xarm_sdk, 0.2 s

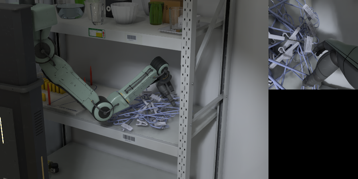R 640 -363 91, 23 -40 -89, 79 61 -7, 101, tips 19 -4 149, 30 116 150, 8 116 150, -13 49 80. Base. Camera -1274 -1101 901, 84 41 -35, 44 -90 -1
arm.set_servo_cartesian([640.5, -363.2, 91.5, -175.5, 26.9, 129.5])
arm.set_gripper_position(744)
arm.move_thumb(19.2, -3.8, 149.0)
arm.move_index(30.5, 116.3, 150.2)
arm.move_middle(7.9, 116.1, 149.8)
arm.move_ring(-13.4, 48.6, 79.5)
base.move(0.0, 0.0, 0.0)

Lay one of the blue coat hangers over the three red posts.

arm.set_servo_cartesian([641.4, -365.1, 87.3, -175.6, 27.1, 129.5])
arm.move_thumb(19.2, -3.7, 149.0)
arm.move_index(30.4, 116.3, 150.2)
arm.move_middle(7.9, 116.3, 149.8)
arm.move_ring(-13.3, 48.1, 79.3)
base.move(0.1, 0.0, 0.0)
